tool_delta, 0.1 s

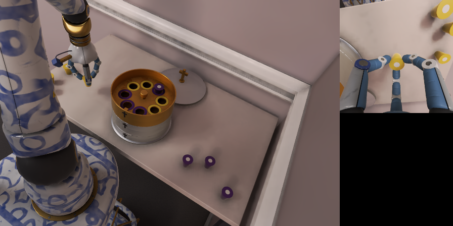R -210 587 614, 0 100 1, -37 -1 93, 28, tips 0 -22 146, 20 12 146, -19 11 146. Base. Camera 664, 11 77 63, 99 -14 0

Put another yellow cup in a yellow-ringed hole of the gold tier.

R491488449500500510485t500505498i494497498m506497497 B500500500
